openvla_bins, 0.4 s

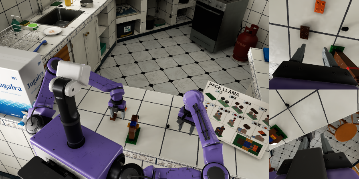R 255 200 1122, -2 76 64, 86 34 -38, 45. L -102 163 1376, -1 76 65, 96 19 -20, 58. Base. Camera 1084, 2 -76 -65

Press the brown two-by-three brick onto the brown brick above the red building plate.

128 128 128 128 128 128 122 110 118 150 128 127 127 158 128 128 128
